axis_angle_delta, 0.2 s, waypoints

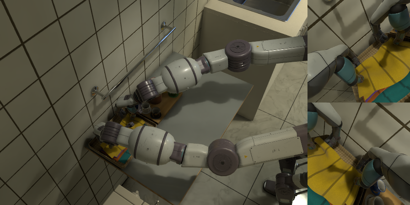R 985 199 48, 0 0 -100, 100 -1 0, 32, tips 21 32 153, 30 84 154, 6 84 154. L 1011 377 51, -1 0 -100, -90 43 1, 34, tips 21 -31 153, 30 -85 155, 6 -86 154. Base. Camera 507 987 1278, 24 -58 -78, -94 -35 -2

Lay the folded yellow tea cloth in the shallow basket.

right position: 0.0 0.1 0.5; gripper: 3.5; thumb: 0.0 -0.1 0.0; index: 0.0 0.1 0.0; middle: 0.0 0.1 0.0
left position: 0.4 -0.1 0.4; rotation: 0.88 -0.40 0.26 0.1; gripper: 3.9; thumb: 0.1 0.2 0.0; index: 0.0 -0.2 0.0; middle: 0.0 -0.2 0.0
base: 0.0 0.0 0.0
